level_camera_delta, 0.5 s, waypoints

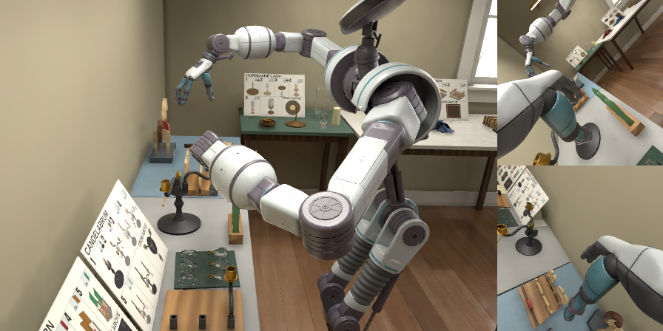R -198 483 1919, 1 100 -1, -81 0 -59, 119, tips 21 -14 152, 30 130 154, 6 130 154. L -75 624 1402, -12 93 35, -22 32 -92, 80, tips 21 -8 153, 34 -108 154, 9 -108 154. Base. Camera 1653, 2 37 93, 100 -4 0

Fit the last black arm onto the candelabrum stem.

R500499499500500500500t500500500i500500500m500500500 L530543317498481498499t500499500i500500500m500500500 B500500500
